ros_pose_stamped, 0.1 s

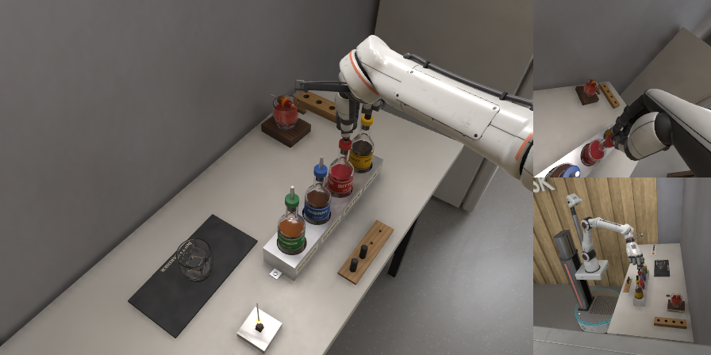R 632 -310 272, 2 -5 -100, 47 -88 6, 4, tips 22 54 176, 34 78 178, 8 81 178, -15 60 80, -31 59 72. Base. Camera 318 362 916, 42 -52 -74, -79 -61 -3
pose: {position: {x: 0.6323, y: -0.3097, z: 0.2720}, orientation: {x: 0.970, y: 0.240, z: 0.003, w: 0.028}}
gripper: {position: 0.0041}
thumb: {thumb_x: 0.0217, thumb_y: 0.0538, thumb_z: 0.1762}
index: {index_x: 0.0342, index_y: 0.0775, index_z: 0.1781}
middle: {middle_x: 0.0083, middle_y: 0.0807, middle_z: 0.1778}
ring: {ring_x: -0.0146, ring_y: 0.0603, ring_z: 0.0800}
little: {little_x: -0.0311, little_y: 0.0593, little_z: 0.0724}
base: {forward: 0.0000, left: 0.0000, turn_left: 0.000}

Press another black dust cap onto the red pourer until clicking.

pose: {position: {x: 0.6318, y: -0.3102, z: 0.2662}, orientation: {x: 0.970, y: 0.240, z: 0.003, w: 0.028}}
gripper: {position: 0.0000}
thumb: {thumb_x: 0.0224, thumb_y: 0.0643, thumb_z: 0.1731}
index: {index_x: 0.0319, index_y: 0.0726, index_z: 0.1761}
middle: {middle_x: 0.0081, middle_y: 0.0761, middle_z: 0.1756}
ring: {ring_x: -0.0149, ring_y: 0.0607, ring_z: 0.0799}
little: {little_x: -0.0303, little_y: 0.0588, little_z: 0.0726}
